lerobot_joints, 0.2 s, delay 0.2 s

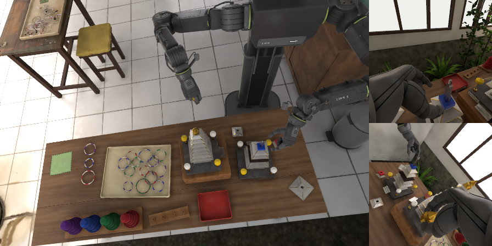R joints 127 107 -110 129 94 -72 -3, 372 -374 1173, 0 0 -100, 89 45 0, 18, tips 12 24 104, 20 54 105, 6 55 105, -9 36 47, -18 35 43. L joints 81 28 -93 104 38 -48 112, 550 -66 1094, 3 -64 -77, -100 -5 0, 28, tips 13 -11 104, 13 -67 106, 5 -36 63, -8 -34 55, -18 -32 50. Torso joints 844. Base. Camera 896 -281 2073, -41 -14 -90, -3 99 -14
{"right_j1.pos": 126.6, "right_j2.pos": 107.1, "right_j3.pos": -109.7, "right_j4.pos": 128.8, "right_j5.pos": 93.7, "right_j6.pos": -71.6, "right_j7.pos": -2.8, "right_grip.pos": 22, "right_thumb_x.pos": 12.2, "right_thumb_y.pos": 23.9, "right_thumb_z.pos": 104.0, "right_index_x.pos": 19.9, "right_index_y.pos": 53.7, "right_index_z.pos": 105.2, "right_middle_x.pos": 5.9, "right_middle_y.pos": 55.1, "right_middle_z.pos": 104.8, "right_ring_x.pos": -8.9, "right_ring_y.pos": 36.0, "right_ring_z.pos": 46.6, "right_little_x.pos": -18.3, "right_little_y.pos": 35.0, "right_little_z.pos": 42.7, "left_j1.pos": 80.7, "left_j2.pos": 27.7, "left_j3.pos": -93.5, "left_j4.pos": 103.8, "left_j5.pos": 38.0, "left_j6.pos": -48.2, "left_j7.pos": 111.8, "left_grip.pos": 35, "left_thumb_x.pos": 12.5, "left_thumb_y.pos": -11.2, "left_thumb_z.pos": 104.4, "left_index_x.pos": 13.0, "left_index_y.pos": -67.1, "left_index_z.pos": 105.6, "left_middle_x.pos": 5.5, "left_middle_y.pos": -36.5, "left_middle_z.pos": 62.5, "left_ring_x.pos": -8.3, "left_ring_y.pos": -33.9, "left_ring_z.pos": 55.3, "left_little_x.pos": -18.0, "left_little_y.pos": -32.4, "left_little_z.pos": 49.6, "t1.pos": 844.0, "forward.pos": 0.0, "left.pos": 0.0, "turn_left.pos": 0.0}

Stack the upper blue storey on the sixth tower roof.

{"right_j1.pos": 126.6, "right_j2.pos": 107.1, "right_j3.pos": -109.7, "right_j4.pos": 128.7, "right_j5.pos": 93.7, "right_j6.pos": -71.5, "right_j7.pos": -2.9, "right_grip.pos": 4, "right_thumb_x.pos": 13.3, "right_thumb_y.pos": 35.8, "right_thumb_z.pos": 100.9, "right_index_x.pos": 18.2, "right_index_y.pos": 49.1, "right_index_z.pos": 103.7, "right_middle_x.pos": 5.4, "right_middle_y.pos": 48.9, "right_middle_z.pos": 102.8, "right_ring_x.pos": -9.1, "right_ring_y.pos": 36.3, "right_ring_z.pos": 46.3, "right_little_x.pos": -17.8, "right_little_y.pos": 34.5, "right_little_z.pos": 43.1, "left_j1.pos": 77.5, "left_j2.pos": 24.1, "left_j3.pos": -93.6, "left_j4.pos": 100.3, "left_j5.pos": 33.8, "left_j6.pos": -47.7, "left_j7.pos": 113.6, "left_grip.pos": 28, "left_thumb_x.pos": 12.5, "left_thumb_y.pos": -16.2, "left_thumb_z.pos": 104.4, "left_index_x.pos": 13.0, "left_index_y.pos": -62.0, "left_index_z.pos": 105.6, "left_middle_x.pos": 4.7, "left_middle_y.pos": -36.1, "left_middle_z.pos": 62.4, "left_ring_x.pos": -8.4, "left_ring_y.pos": -33.9, "left_ring_z.pos": 54.8, "left_little_x.pos": -17.8, "left_little_y.pos": -32.4, "left_little_z.pos": 49.7, "t1.pos": 844.0, "forward.pos": -0.1, "left.pos": 0.0, "turn_left.pos": 0.0}
